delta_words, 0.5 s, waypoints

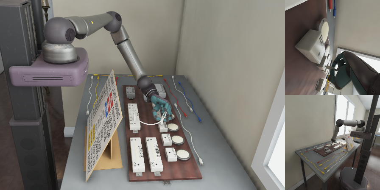R 131 650 993, -12 50 -86, 99 -4 -16, 0, tips 17 36 106, 19 56 108, 6 45 64, -10 42 57, -22 41 52. Base. Camera 1510, 3 46 89, 100 -6 0

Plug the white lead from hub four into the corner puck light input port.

R left 1 down 4 away 1 tipaway 0t503522485i505478483m500500499r500501499l500501499
